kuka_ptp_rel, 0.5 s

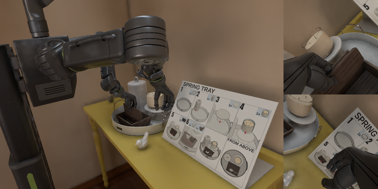R joints 110 62 -125 126 -111 61 -116, 426 -228 195, -31 -3 -95, 95 8 -31, 22, tips 12 22 104, 18 56 105, 3 57 105, -10 57 102, -23 59 92. L joints 99 16 -138 124 29 -70 132, 420 51 102, 4 0 -100, -100 4 -5, 1, tips 13 -34 104, 18 -48 105, 3 -47 105, -10 -46 101, -22 -44 91. Torso joints 773. Base. Camera 9 -846 517, 45 83 -32, 86 -50 -10

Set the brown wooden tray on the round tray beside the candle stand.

R: PTP_REL {A1 0.24, A2 -0.01, A3 0.12, A4 -0.07, A5 0.42, A6 0.16, A7 -0.24}
L: PTP_REL {A1 -0.06, A2 -0.20, A3 -0.24, A4 -0.33, A5 -0.09, A6 0.28, A7 0.17}
L: GRIP(1.2)
L: SET_thumb({thumb_x 1.4, thumb_y 32.4, thumb_z 18.0})
L: SET_index({index_x 1.9, index_y -22.0, index_z 10.1})
L: SET_middle({middle_x -0.8, middle_y -10.9, middle_z 5.0})
L: SET_ring({ring_x -0.4, ring_y -3.7, ring_z 1.3})
L: SET_little({little_x -0.4, little_y -3.1, little_z 0.8})
SET_torso({t1 -2.1})
